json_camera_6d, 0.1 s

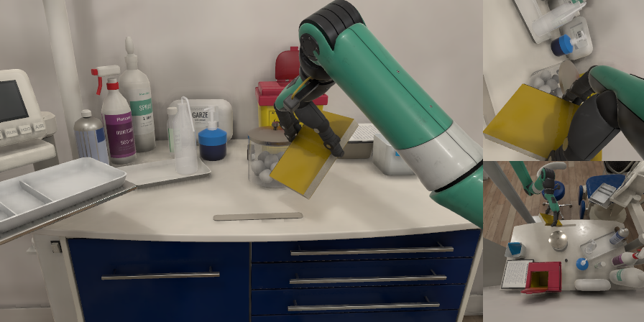R 145 -44 729, 44 68 58, -54 -31 78, 106, tips 22 -5 153, 30 121 156, 6 121 155. Camera 388, -1 -93 -37
{"arm": {"position": [0.145, -0.044, 0.729], "rotation": [-0.713, 0.662, -0.233, -0.544, -0.312, 0.779], "gripper": 0.106, "thumb": [0.022, -0.005, 0.153], "index": [0.030, 0.121, 0.156], "middle": [0.006, 0.121, 0.155]}}

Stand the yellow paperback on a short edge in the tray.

{"arm": {"position": [0.103, -0.061, 0.734], "rotation": [-0.606, 0.750, -0.265, -0.656, -0.282, 0.700], "gripper": 0.092, "thumb": [0.024, 0.038, 0.153], "index": [0.029, 0.098, 0.159], "middle": [0.005, 0.111, 0.155]}}
